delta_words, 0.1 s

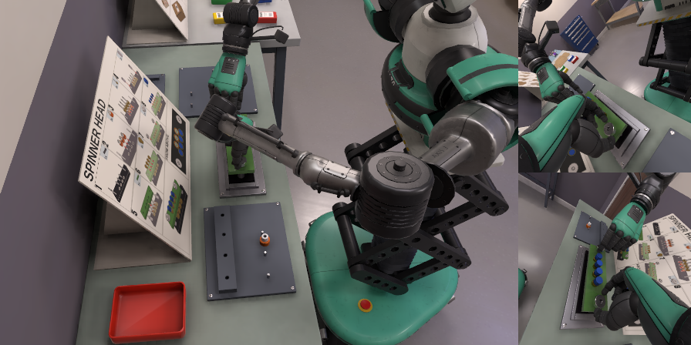R -47 725 860, 0 100 1, -28 1 -96, 16, tips 15 25 124, 16 68 126, 6 44 72, -10 41 65, -21 39 59. L -29 723 703, -2 100 0, -26 -1 -97, 17, tips 15 -25 125, 16 -69 125, 6 -44 72, -10 -40 64, -22 -39 58. Base. Camera 808, 1 74 67, 100 -2 0

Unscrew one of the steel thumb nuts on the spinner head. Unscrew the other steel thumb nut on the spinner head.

R right 1 near 1 cw 17 close 1t500500500i500500500m500500501r500500500l500500501 L down 1 away 1 tipnear 1 cw 27 open 1t500500500i500501500m500500502r500500502l500500501 B500500500
